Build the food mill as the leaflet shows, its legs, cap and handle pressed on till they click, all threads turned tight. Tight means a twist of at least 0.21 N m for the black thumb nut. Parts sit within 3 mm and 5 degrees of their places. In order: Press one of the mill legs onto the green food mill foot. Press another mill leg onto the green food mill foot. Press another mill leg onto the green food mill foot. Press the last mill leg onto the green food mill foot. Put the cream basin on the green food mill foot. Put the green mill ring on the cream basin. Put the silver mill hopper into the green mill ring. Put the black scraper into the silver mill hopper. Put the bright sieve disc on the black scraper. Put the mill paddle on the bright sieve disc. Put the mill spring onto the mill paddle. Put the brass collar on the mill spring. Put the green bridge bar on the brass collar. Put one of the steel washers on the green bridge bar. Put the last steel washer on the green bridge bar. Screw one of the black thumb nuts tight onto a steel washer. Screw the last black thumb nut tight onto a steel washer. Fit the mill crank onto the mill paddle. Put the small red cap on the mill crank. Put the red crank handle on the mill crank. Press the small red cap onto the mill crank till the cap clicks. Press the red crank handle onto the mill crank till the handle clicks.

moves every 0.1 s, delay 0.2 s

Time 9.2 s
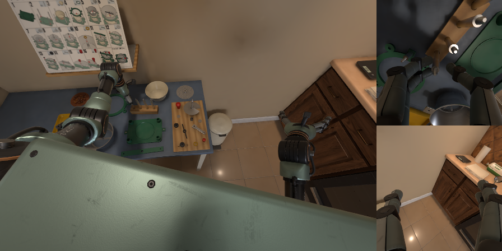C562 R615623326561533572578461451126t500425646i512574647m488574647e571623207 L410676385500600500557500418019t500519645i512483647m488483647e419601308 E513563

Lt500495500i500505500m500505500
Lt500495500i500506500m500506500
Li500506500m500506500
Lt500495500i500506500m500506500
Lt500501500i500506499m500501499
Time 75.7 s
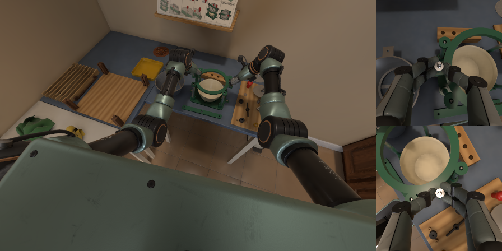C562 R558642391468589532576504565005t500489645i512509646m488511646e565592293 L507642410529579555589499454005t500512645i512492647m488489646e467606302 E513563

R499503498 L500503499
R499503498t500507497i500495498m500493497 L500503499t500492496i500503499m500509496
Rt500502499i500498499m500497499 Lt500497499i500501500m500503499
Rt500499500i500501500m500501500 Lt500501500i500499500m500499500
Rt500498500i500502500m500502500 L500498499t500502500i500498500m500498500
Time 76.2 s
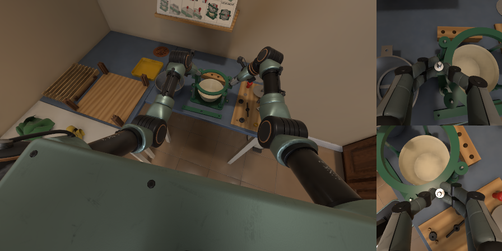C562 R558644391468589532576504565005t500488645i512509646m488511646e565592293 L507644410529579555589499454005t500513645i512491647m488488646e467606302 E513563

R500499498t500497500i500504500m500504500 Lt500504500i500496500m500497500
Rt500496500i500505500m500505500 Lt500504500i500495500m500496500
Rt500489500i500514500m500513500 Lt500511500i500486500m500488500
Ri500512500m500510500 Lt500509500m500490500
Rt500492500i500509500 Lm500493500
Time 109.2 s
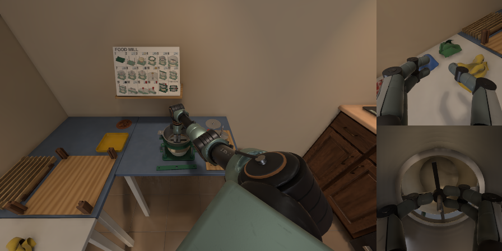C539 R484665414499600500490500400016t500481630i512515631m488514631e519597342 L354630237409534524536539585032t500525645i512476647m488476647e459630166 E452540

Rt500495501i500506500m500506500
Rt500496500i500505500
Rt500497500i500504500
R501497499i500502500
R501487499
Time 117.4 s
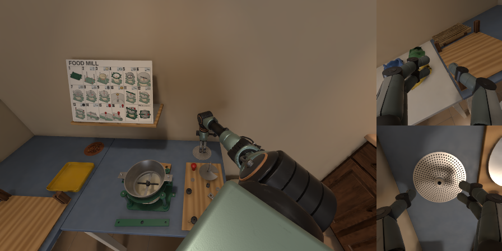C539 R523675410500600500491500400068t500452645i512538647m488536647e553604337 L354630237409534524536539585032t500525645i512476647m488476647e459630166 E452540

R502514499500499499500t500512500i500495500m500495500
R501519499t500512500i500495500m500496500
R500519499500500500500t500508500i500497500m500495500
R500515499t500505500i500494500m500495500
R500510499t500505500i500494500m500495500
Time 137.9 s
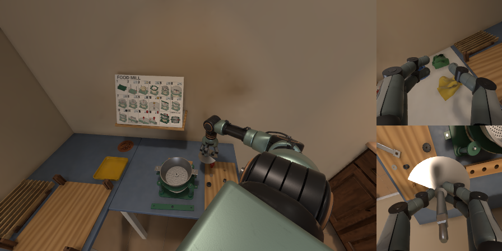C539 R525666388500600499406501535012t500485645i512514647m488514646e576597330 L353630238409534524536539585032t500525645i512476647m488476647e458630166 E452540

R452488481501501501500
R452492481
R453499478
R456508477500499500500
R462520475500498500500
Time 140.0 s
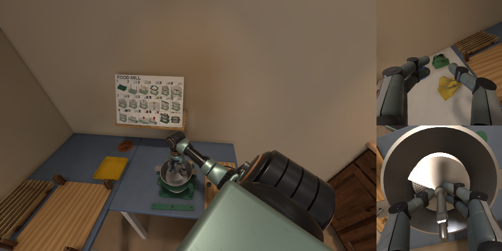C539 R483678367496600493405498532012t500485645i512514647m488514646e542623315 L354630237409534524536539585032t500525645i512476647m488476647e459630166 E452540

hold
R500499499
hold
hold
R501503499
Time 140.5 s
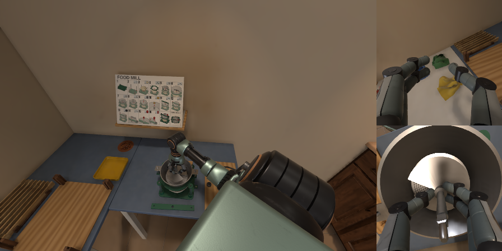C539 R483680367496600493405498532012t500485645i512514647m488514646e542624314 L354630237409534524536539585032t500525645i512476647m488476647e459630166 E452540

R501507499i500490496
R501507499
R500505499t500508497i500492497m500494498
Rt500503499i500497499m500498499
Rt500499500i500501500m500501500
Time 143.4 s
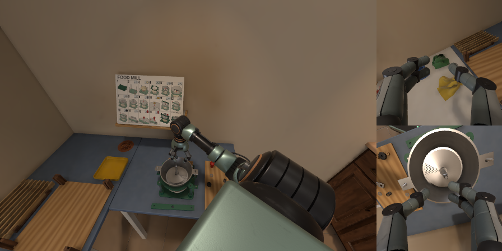C539 R493657372496600496406498533031t500475645i512523647m488523646e556614325 L354630237409534524536539585032t500525645i512476647m488476647e459630166 E452540

R548521503502498498500
R545526500502498498500
R544529499502498498500
R542530499
R543532498501500499500
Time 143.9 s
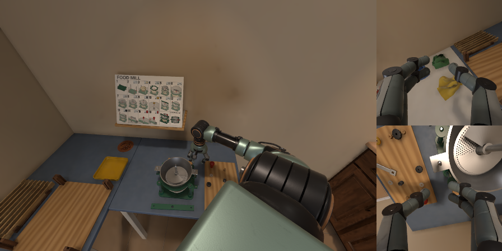C539 R518669375500600499404500529031t500475645i512523647m488524646e579599326 L353630238409534524536539585032t500525645i512476647m488476647e458630166 E452540

R543532498
R544532497501501499500
R543532497501502500500
R542532497501502500500
R541531498500504500500
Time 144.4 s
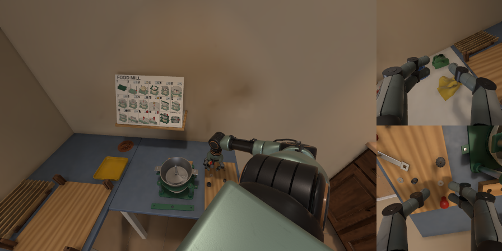C539 R541687374501600500405501531031t500475645i512523647m488524646e589592322 L353630238409534524536539585032t500525645i512476647m488476647e458630167 E452540

R539530498500505500500
R531524498500504501500
R523517497500503501500
R512508498
hold
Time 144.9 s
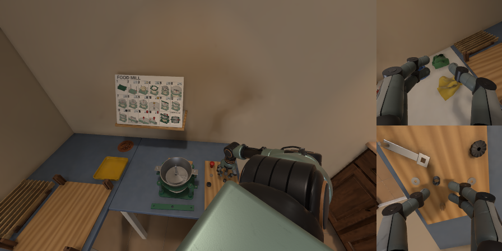C539 R560702374499600500407500537031t500475645i512523647m488524646e590595318 L353630238409534524536539585032t500525645i512476647m488476647e458630167 E452540

hold
hold
hold
hold
R499498499
hold
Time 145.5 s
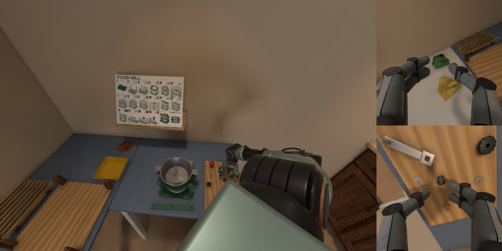C539 R561703374500600500407500538031t500475645i512523647m488524646e590596317 L353630238409534524536539585032t500525645i512476647m488476647e458630167 E452540

hold
hold
R499509497
R497518495
R498521495500501499500
R499518497t500504500i500495499m500496500
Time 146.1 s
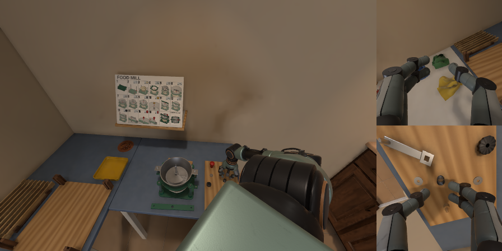C539 R560706373500600500407500538031t500475645i512523647m488524646e588600315 L353630238409534524536539585032t500525645i512476647m488476647e458630167 E452540

R499514498500500500500i500494499
R500509498t500504500i500494500m500496500
R500504499t500504500i500496500m500496500
Rt500504500i500496500m500496500
Rt500504500i500495500m500496500
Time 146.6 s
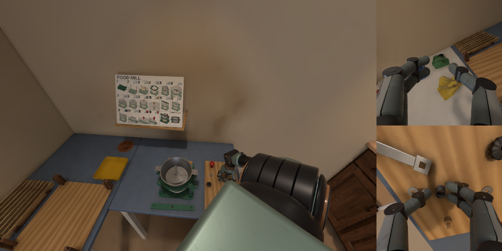C539 R560714372500600500407500538023t500479645i512518646m488520646e583607313 L353630238409534524536539585032t500525645i512476647m488476647e458630167 E452540

Rt500504500i500495500m500496500
Rt500504500i500495500m500496500
Rt500504500i500495500m500496500
Rt500499500i500495500m500495500
Rt500502499i500499499m500499499
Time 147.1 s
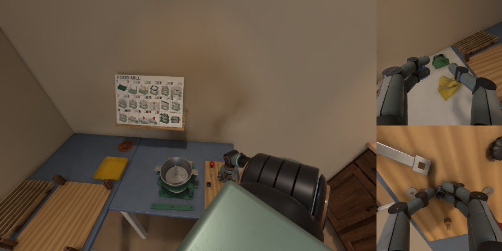C539 R560714372500600500407500538012t500484645i512512647m488515647e583607313 L353630238409534524536539585032t500525645i512476647m488476647e458630167 E452540

Rt500505497i500497498m500497498
Rt500507498
R501499499m500497499
hold
R501499499
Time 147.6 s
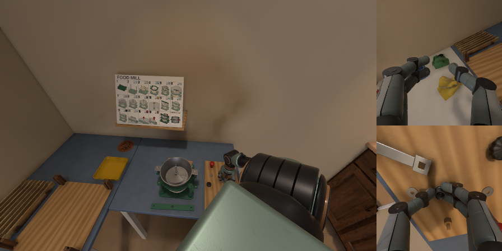C539 R560714372500600500407500538010t500485645i512511646m488514646e583607313 L353630238409534524536539585032t500525645i512476647m488476647e458630167 E452540

Ri500496499m500496499
hold
hold
R499489500
R497479501500501500500
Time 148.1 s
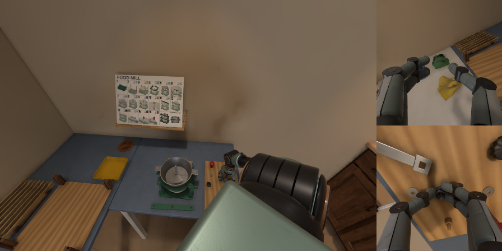C539 R560714372500600500408500538010t500486645i512511646m488514646e583607314 L353630238409534524536539585032t500525645i512476647m488476647e458630167 E452540

R489470504500502500500
R479466507500504500500
R471462507500504500500
R466462505500503500500
R463463503
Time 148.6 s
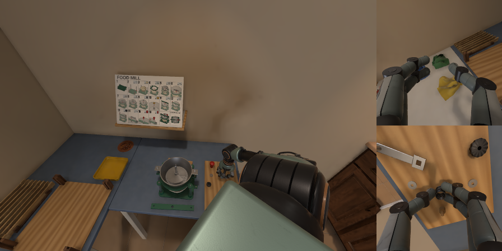C539 R553700375500600500409500542010t500486645i512511647m488514646e588597319 L353630238409534524536539585032t500525645i512476647m488476647e458630167 E452540

R459463501
R459466498499500501500
R459467497
R458469496
R456470494500499501500
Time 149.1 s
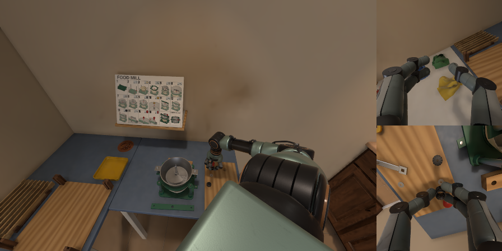C539 R532681376500600499410500544010t500486645i512511646m488514646e585595324 L353630238409534524536539585032t500525645i512476647m488476647e458630167 E452540

R455471493
R456472493500498500500
R454473491500498500500
R455475490500498500500
R453477489500498500500
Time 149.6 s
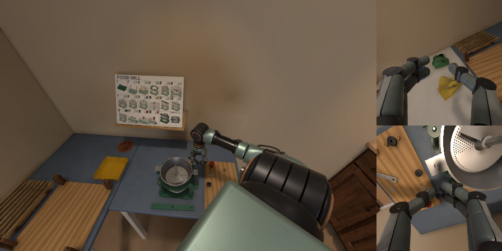C539 R508666373499600499409500541010t500486645i512511646m488514646e569609324 L353630238409534523536539585032t500525645i512476647m488476647e458630167 E452540

R455482488500498500500
R462491487501498500500
R473499488501499499500
R486501492
hold
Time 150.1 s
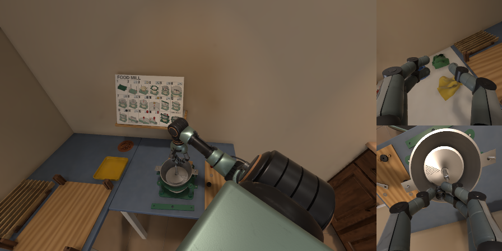C539 R486657367499600500408500538010t500486645i512511646m488514646e544621319 L354630238409534523536539585032t500525645i512476647m488476647e459630167 E452540

hold
R501499500
R500500500
R500507500
R501513500
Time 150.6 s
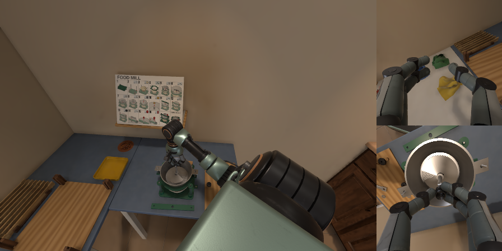C539 R483658366500600500408500538010t500486645i512511646m488514646e542622318 L353630237409534524536539585032t500525645i512476647m488476647e459630166 E452540

R502513499
R502510499
R501508499
R500506499
R500504499
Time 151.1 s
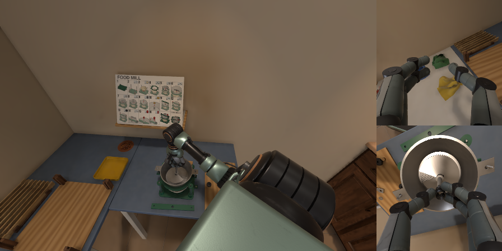C539 R483664367500600500408500538010t500486645i512511646m488514646e542623316 L354630238409534524536539585032t500525645i512476647m488476647e459630166 E452540

R501503499
R501503500
R501503500
hold
hold
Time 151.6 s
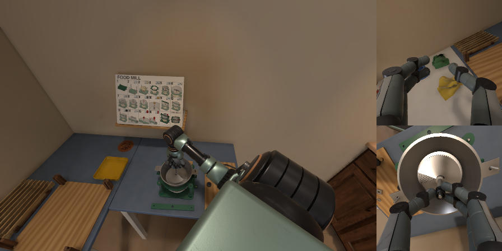C539 R483667367500600500408500538010t500486645i512511646m488514646e542623315 L354630238409534524536539585032t500525645i512476647m488476647e459630167 E452540

hold
R500506499
R500512499
R501514499
R501515499
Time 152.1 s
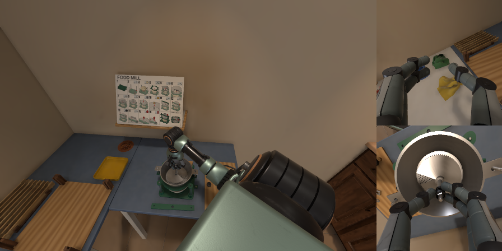C539 R483670367500600500408500538010t500486645i512511646m488514646e542624314 L354630238409534524536539585032t500525645i512476647m488476647e459630167 E452540

R501515499
R501514499
R501510499
R501507499t500503499i500497499m500497499
Rt500501500i500499500m500499500
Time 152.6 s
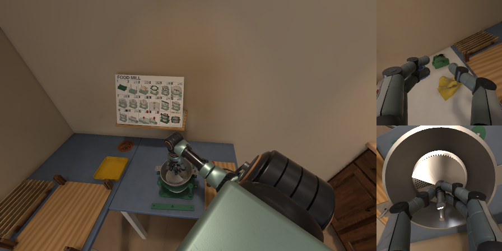C539 R483678367500600500408500538010t500486645i512511646m488514646e541625312 L354630238409534524536539585032t500525645i512476647m488476647e459630167 E452540

Rt500499500i500501500m500501500
Rt500498500i500502500m500502500
Rt500497500i500504500m500504500
Rt500496500i500505500m500505500
Rt500495500i500508500
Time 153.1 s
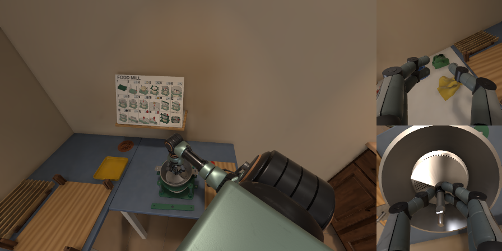C539 R483678367500600500408500538014t500483646i512513647m488516646e541625312 L354630238409534524536539585032t500525645i512476647m488476647e459630167 E452540

Rt500497500i500506500
hold
R500497499i500501500
R500487499
R500476499
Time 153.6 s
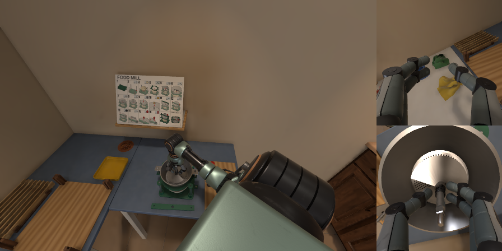C539 R483678367500600500408500538024t500479646i512520647m488520647e541625312 L354630238409534524536539585032t500525645i512476647m488476647e459630167 E452540

R501470499
R501467499
R502467498
R506469496500502500500t500496500i500504500m500504500
R520477489501505500500t500492500i500507500m500508500
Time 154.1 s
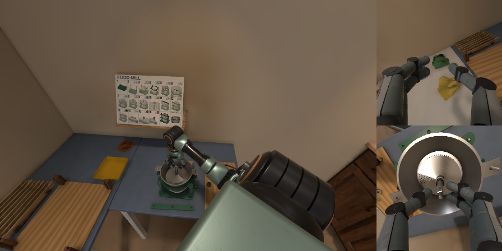C539 R483663367500600500408500538024t500479646i512520647m488520647e543623316 L354630238409534524536539585032t500525645i512476647m488476647e459630166 E452540

R534489480502508501500i500507500m500507500
R541503474502506500500
R542514472500503499500
R540522473499502499500
R538525475
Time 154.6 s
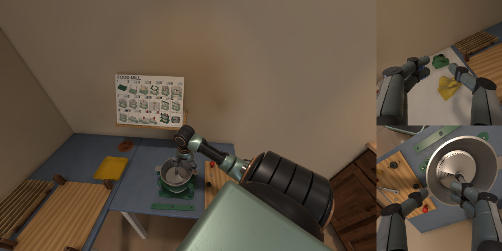C539 R500660356500600503412499547039t500472646i512527647m488527647e568615316 L353630237409534524536539585032t500525645i512476647m488476647e458630166 E452540

R538527476499501499500
R539528477
R539528478499501500500
R539528479499502500500
R539529480499502499500
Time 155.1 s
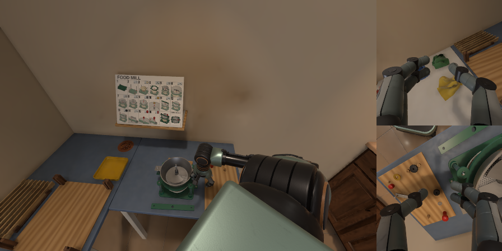C539 R521675344502600502413500549039t500471646i512527647m488527647e592597314 L353630238409534524536539585032t500525645i512476647m488476647e458630167 E452540

R538529481499502500500
R540530482499503500500
R540529484499504500500
R542530485499506501500
R540528488500506501500
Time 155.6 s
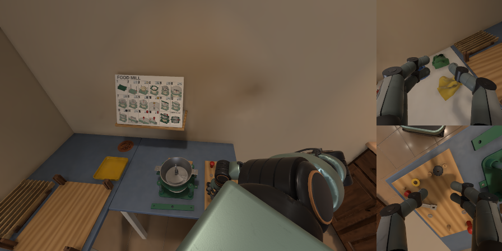C539 R542692334502600500415502553039t500471646i512527647m488527647e601587310 L353630238409534524536539585032t500525645i512476647m488476647e458630167 E452540

R532522491501505501500
R522514494501504501500
R512507496
hold
R500500500
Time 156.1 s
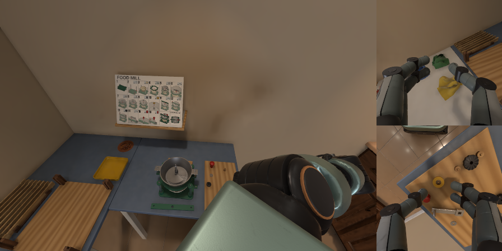C539 R557703330500600500420500560039t500471646i512527647m488527647e604585304 L353630238409534524536539585032t500525645i512476647m488476647e458630167 E452540

hold
R500499499
R500500499
R499509498
R499518497499500500500
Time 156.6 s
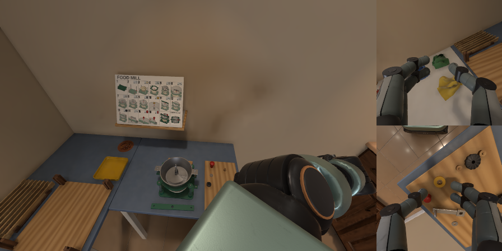C539 R557703330500600500420500560039t500471646i512527647m488527647e604586304 L353630238409534524536539585032t500525645i512476647m488476647e458630167 E452540

R499520497
R499518498t500505500i500495500m500496500
R499513499t500512500i500488500m500488500
R500508499t500512500i500488500m500488500
R500504499t500512500i500488500m500488500
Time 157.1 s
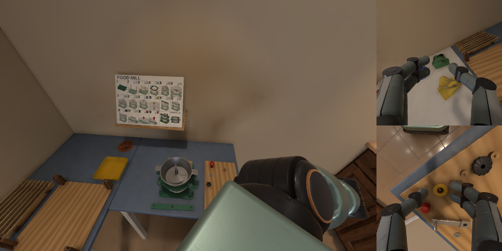C539 R557713330500600499420500560032t500475646i512524647m488524647e600598294 L353630238409534524536539585032t500525645i512476647m488476647e458630167 E452540

Rt500503499i500497499m500497499
Rt500505497i500497498m500497498
hold
Rt500508498i500495499m500494499
Rm500494499
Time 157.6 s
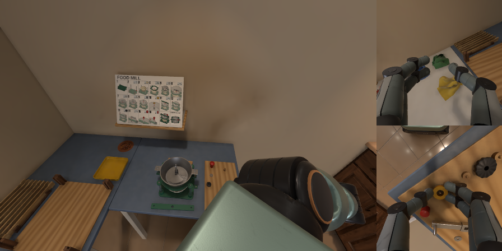C539 R557714329500600499420500560018t500482645i512517646m488518646e599599293 L353630238409534524536539585032t500525645i512476647m488476647e458630167 E452540

hold
hold
R499490501
R496479502
R485470504501500500500
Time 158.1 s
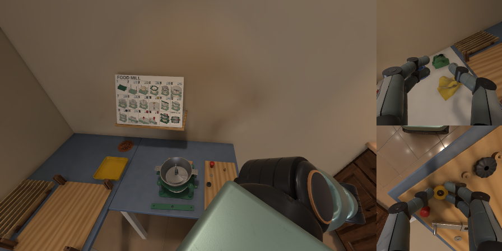C539 R557712330500600500420500560017t500483646i512517647m488517647e600597294 L353630238409534524536539585032t500525645i512476647m488476647e458630167 E452540

R474466506
R468464509501500500500
R464462512
R463463515501500499500
R461464517
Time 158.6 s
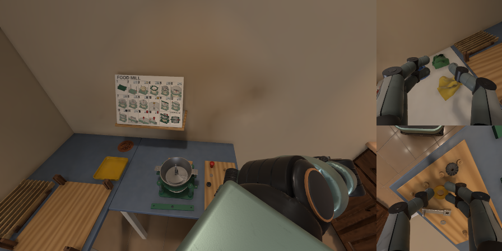C539 R543694334500600501420499560017t500483646i512517647m488518647e601587308 L353630238409534524536539585032t500525645i512476647m488476647e458630167 E452540

R462466518
R461467519
R460468520
R460470520
R459471521
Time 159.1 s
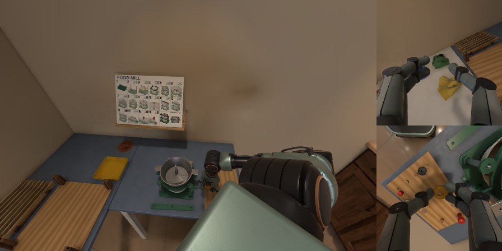C539 R522676345501600502420500560017t500483646i512517647m488518647e592595316 L353630238409534524536539585032t500525645i512476647m488476647e458630167 E452540

R459472523
R459474524500500499500
R457476524
R456479524500501500500
R457483524
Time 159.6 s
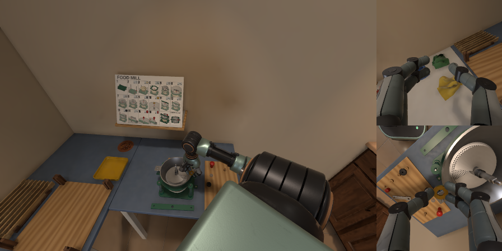C539 R500662358501600501420501560017t500483646i512517647m488518647e566616316 L353630238409534524536539585032t500525645i512476647m488476647e458630167 E452540

R466495518499500501500
R476505511499499501500
R489506505
hold
hold
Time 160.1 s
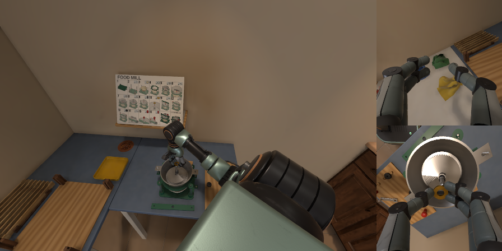C539 R484660366501600499420501560017t500483646i512517647m488518647e542622317 L354630237409534524536539585032t500525645i512476647m488476647e459630166 E452540

hold
R500508499
R500515499500500501500
R501515499
R502510499
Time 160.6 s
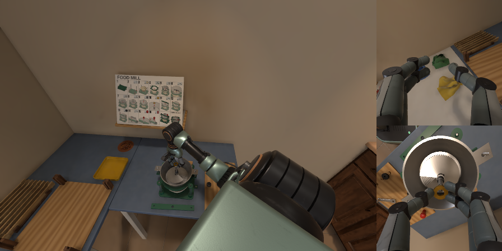C539 R483663366500600499420500560017t500483646i512517647m488518647e542623316 L354630238409534524536539585032t500525645i512476647m488476647e459630166 E452540

R501507499
R501505499
R500504499
R500504499
hold
